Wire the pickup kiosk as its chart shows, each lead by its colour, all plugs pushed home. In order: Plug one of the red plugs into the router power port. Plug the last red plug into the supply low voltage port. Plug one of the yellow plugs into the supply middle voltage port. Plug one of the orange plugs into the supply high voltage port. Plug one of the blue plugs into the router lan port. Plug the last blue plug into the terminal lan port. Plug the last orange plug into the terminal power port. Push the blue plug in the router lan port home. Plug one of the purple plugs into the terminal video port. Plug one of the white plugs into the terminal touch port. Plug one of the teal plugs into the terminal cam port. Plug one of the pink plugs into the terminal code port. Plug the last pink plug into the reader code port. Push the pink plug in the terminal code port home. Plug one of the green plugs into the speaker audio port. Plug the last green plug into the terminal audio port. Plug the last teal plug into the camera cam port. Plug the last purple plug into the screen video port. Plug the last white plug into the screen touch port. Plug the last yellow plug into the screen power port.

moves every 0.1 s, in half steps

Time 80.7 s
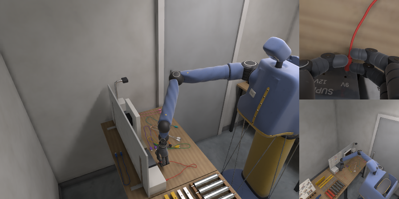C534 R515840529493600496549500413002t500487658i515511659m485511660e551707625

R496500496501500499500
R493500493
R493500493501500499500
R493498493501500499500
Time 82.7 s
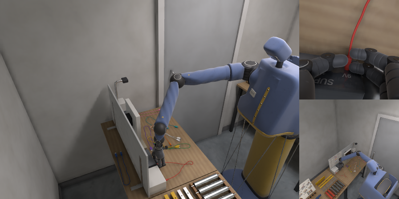C534 R508841526495600497548500412001t500486659i515510660m485511660e551709618

hold
hold
hold
hold
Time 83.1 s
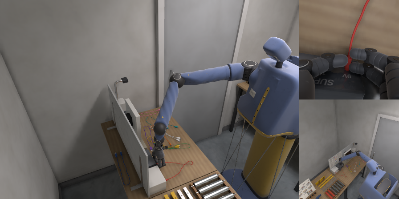C534 R508841526496600498548500412001t500486659i515510660m485511660e551708619

R501494496i500486492m500484491
Rt500514491i500489494m500488493
R503496497t500504496i500499498m500498497
Rt500495500i500508500m500507499
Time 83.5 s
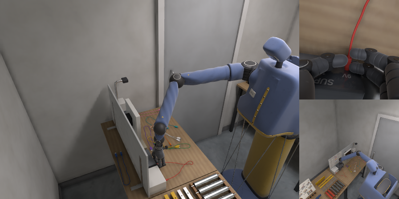C534 R508841526496600498548500412003t500486659i515511660m485511660e551708619

Rt500492501i500510500m500509500
R504494498t500492501i500509501m500509501
R511480502t500496500i500504501m500504501
R523464510i500501500m500501500
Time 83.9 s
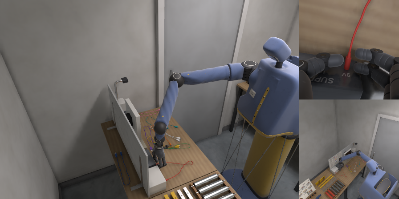C534 R509839526496600498548500413019t500478659i515520660m485520660e551707620

R554458530
R584464550t500501500
R603472562e499484581
R607482566500502497500e502488578
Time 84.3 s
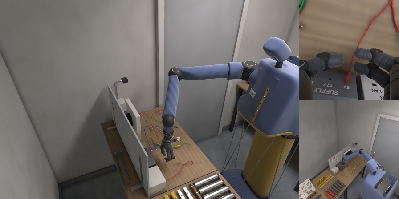C534 R527832537495600497548500412018t500479659i515520660m485520660e551702635

R605490569501504496500e506498579
R602496572e509504579
R599498575503504497500e510504575
R602502578501504496500e513510574
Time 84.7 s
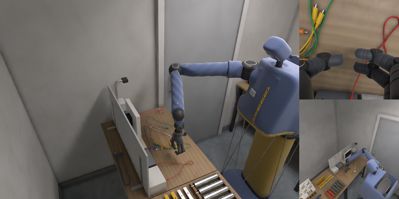C534 R545831551495600498546500411018t500479659i515520660m485520660e552701652

R602500578501504496500e514506573
R599500578501504496500e517508570
R594502573e518510560
R583500563503502497500e515506555
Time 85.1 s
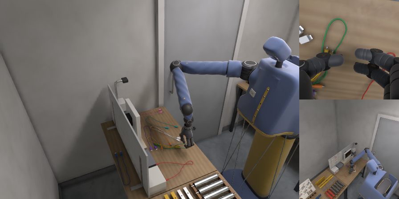C534 R566832567497600498544500410018t500479659i515520660m485520660e556702667

R561500546503502497500
R539500528
R519498512
hold
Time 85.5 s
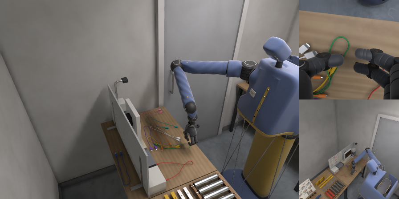C534 R575832574498600499543500410018t500479659i515520660m485520660e557703672

R503498500
R503498500
hold
hold
R503508500t500501499i500499499m500499499
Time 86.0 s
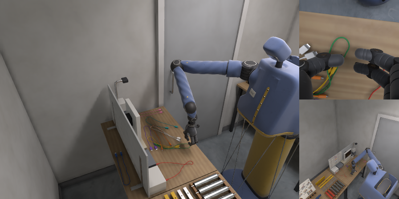C534 R575832575498600499543500410018t500479659i515520660m485520660e557703672

R504522498t500504497i500496498m500496498
R504542498t500502499i500499499m500498499
R503554497500502500500t500504498i500497499m500496499
R503558497t500507497i500494498m500494498e503540497
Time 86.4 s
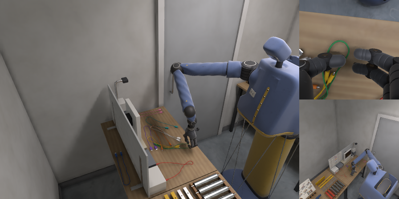C534 R576842574499600499542500409011t500483656i515517659m485516659e558710671

R503552497t500499501i500500501m500500501e503534497
R503538500t500500502i500500501m500500501e503522500
R503522500t500496503i500503502m500503502e503514503
R501508499e503510506
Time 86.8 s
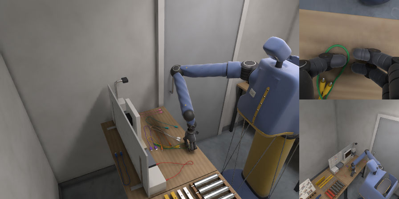C534 R576850574498600499542500409011t500483658i515516660m485516660e558714670

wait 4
R503500500
R503504500
R501498499
R503496500
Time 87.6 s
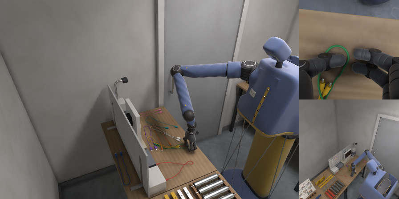C534 R575850574498600499542500409013t500482658i515517660m485517660e558715670

hold
hold
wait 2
R503500497t500503500i500498500m500498500
R501502499t500506500i500495500m500495500
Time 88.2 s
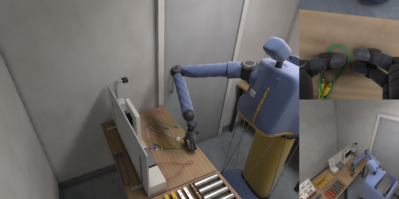C534 R576850574498600499542500409010t500483658i515516660m485516660e558715670

hold
Rt500504500i500496500m500495500
Rt500503500i500496500m500495500
Rt500503500i500496500m500495500
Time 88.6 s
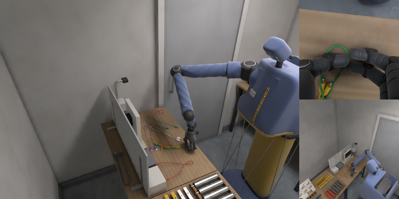C534 R575850574498600499542500409000t500489658i515511659m485509660e558715670

Rt500503501i500496501m500495501
Rt500503501i500496501m500495501
Rt500504501i500496501m500495501
Rt500504500i500495500m500496500
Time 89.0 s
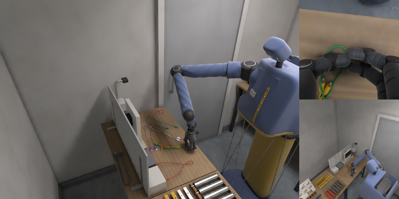C534 R575850574498600499542500409000t500491659i515507660m485506661e558715670

R503500500t500501499i500499500m500498499
R501488499t500504497i500497498m500495497
R497470497t500507495i500495496m500493495
R486440492t500508495i500494496m500492495
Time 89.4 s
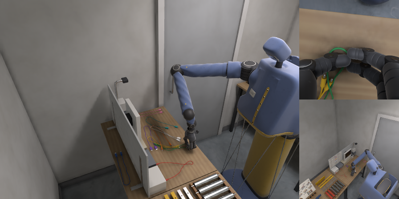C534 R575846574498600499542500409000t500492659i515506660m485505661e558714671

R476420491
R466412490e498438509
R459412492e499436507
R454414491e500440508
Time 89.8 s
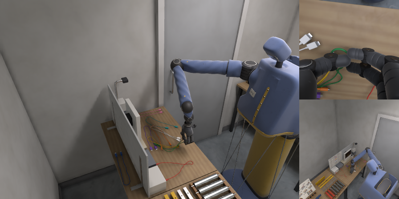C534 R566828573498600499542500409000t500492659i515505660m485505661e557701672

R451416491
R450418492
R449420494
R446420494
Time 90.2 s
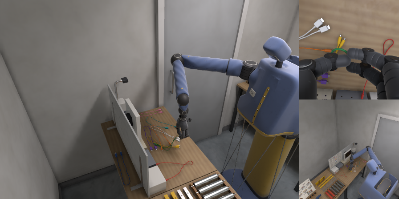C534 R555810571498600499542500409000t500492659i515505660m485505661e558690674

R443422497e506448505
R442422498
R441424500
R442422501
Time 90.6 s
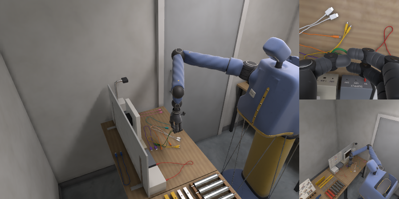C534 R544796571498600499542499409000t500492659i515505660m485505661e559680675

R446422502
R455416502e507454498
R465410500
R479406499
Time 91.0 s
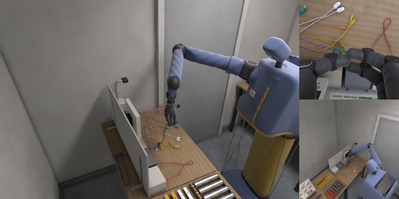C534 R532776572498600499542499409000t500492659i515505660m485505661e561670676

R491404498
R505402494e511450497
R517406491e514442494
R526412486e522416488
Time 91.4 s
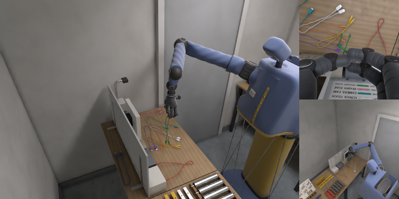C534 R534756571498600499542500409000t500492659i515505660m485505661e564658676

R533418484e532396483
R532426486e535400486
R531442487e531422487
R521460492e522446491
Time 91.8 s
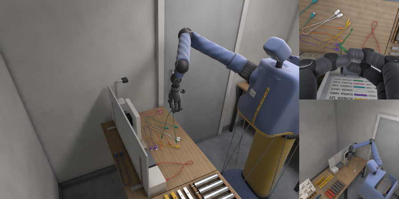C534 R540743568498600499542500409000t500492659i515505660m485505661e571637672

R513474495e515466492
R508486497e507486498
hold
hold
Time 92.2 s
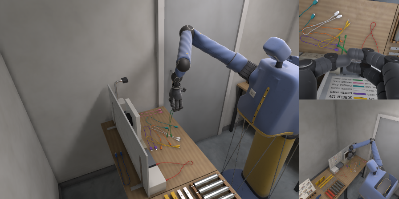C534 R541741568498600499542500409000t500492659i515505660m485505661e573632672

hold
hold
hold
R506498497
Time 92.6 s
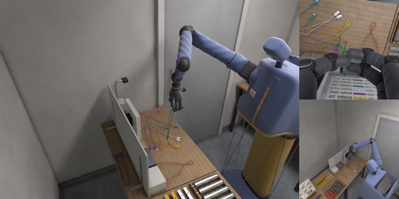C534 R541741568498600499542500409000t500492659i515505660m485505661e573632672

hold
hold
hold
R503496497
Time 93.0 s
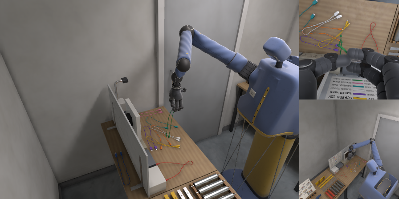C534 R541741568498600499542500409000t500492659i515505660m485505661e573632671

R503496494 B500500499
R504496490 B500501497
R504498484500498500500 B500502493
R503496479500494500500 B501503489
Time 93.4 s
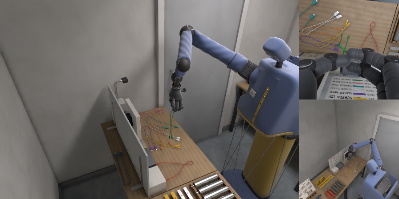C534 R541741568498600499542500409000t500492659i515505660m485505661e574632671

R504496472500494500500 B501504486
R504496466500494500500 B501505484
R504498463500492500500 B500506482
R504498460500492500500e490496466 B501506480
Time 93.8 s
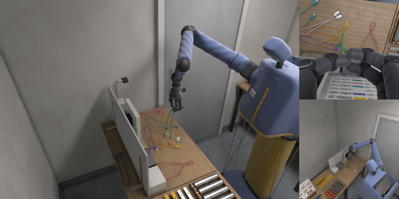C534 R541740568499600499543500410000t500492659i515505660m485505661e577632670

R507498457501492501500 B501507478
R505496456500492503500 B501507477
R505498456499492501500 B501507478
R505496459500492500500 B501507479
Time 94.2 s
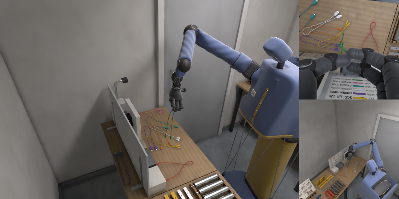C534 R541741568498600499542500409000t500492659i515505660m485505661e581630668

R503498462500492500500 B501506479
R504496463500492500500 B501505481
R504496469499494501500 B500505483
R504496472499494501500e495498479 B500505486
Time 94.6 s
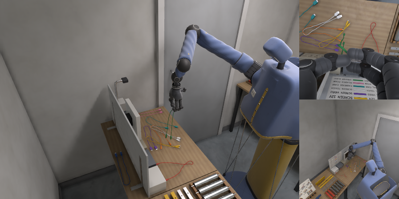C534 R541741568498600499542500409000t500492659i515505660m485505661e584630668

R505496477 B501504489
R502496483500496500500 B501502492
hold
R503500497
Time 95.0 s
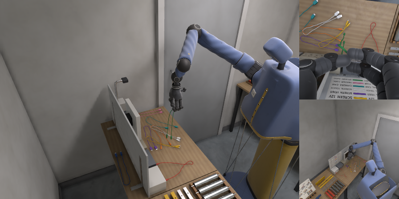C534 R541740568498600499542500409000t500492659i515505660m485505661e586630667

hold
hold
hold
hold
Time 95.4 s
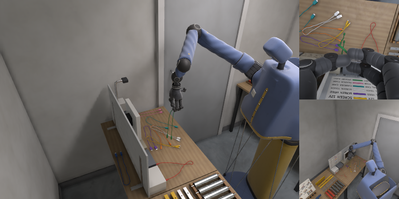C534 R541741568498600499542500409000t500492659i515505660m485505661e586630667

hold
hold
R503498500
R503498503e503496503
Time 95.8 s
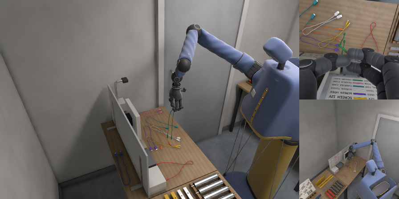C534 R541741568498600499542500409000t500492659i515505660m485505661e586630667

R503498506e509488502
R503498514e512484508
R504500522e513486515
R504500534e514494526
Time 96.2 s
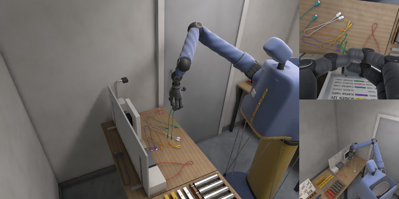C534 R541741573498600499542500409000t500492659i515505660m485505661e589626669

R505502542e511506538
R504504552e513510548
R505504559e518510552
R506504568e522512559
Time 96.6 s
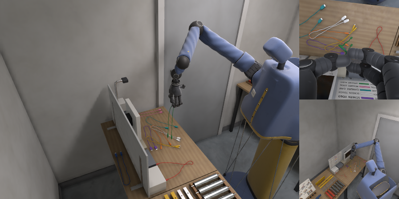C534 R541742583498600499542500409000t500492659i515505660m485505661e592627678

R506506579e525514564
R506506587e530516571
R507508593e534518575
R505508597e537520575
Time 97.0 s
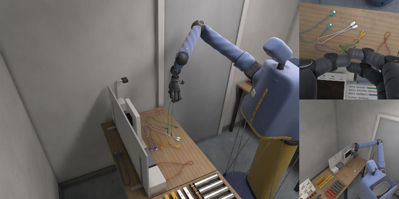C534 R542745605498600499542500409000t500492659i515505660m485505661e600629694

R505508597e538520573
R505508597e541520570
R505508597e544522570
R505508597e544524568
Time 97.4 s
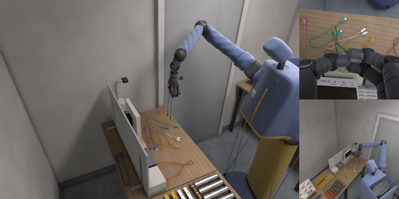C534 R543747627498600498542499409000t500492659i515505660m485505661e609633709

R505508595e545522563
R505508589
R506506582
R504504572
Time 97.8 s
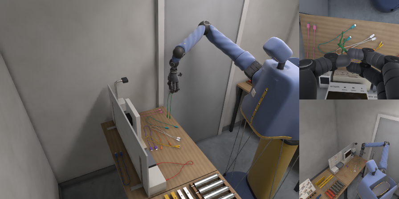C534 R543749646498600499542500409000t500492659i515505660m485505661e619638722

R504504564e531518537
R505502554e527514530
R505502545e522514526
R504500534e516512518
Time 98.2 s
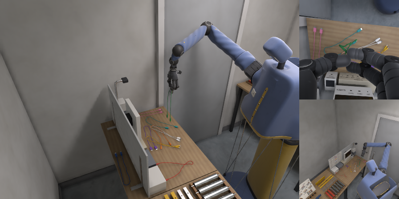C534 R544750658498600499542500409000t500492659i515505660m485505661e625641729

R503500527e513512515
R502500518e509510511
R500502511e503510508
R500516511e500514508
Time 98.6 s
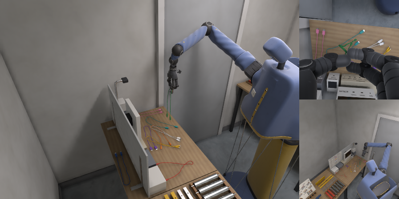C534 R544751662498600499542500409000t500492659i515505660m485505661e627643731

R497538519e495536514
R489562530
R481578542
R471582547
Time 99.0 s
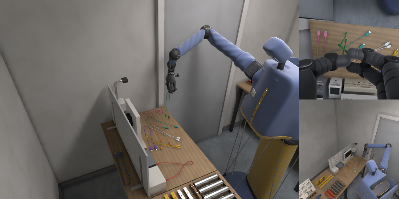C534 R541764668499600499542500409000t500492659i515505660m485505661e626651734

R466582542e482544505
R453578527e468534490
R442576512e452532475
R432572500e440534464
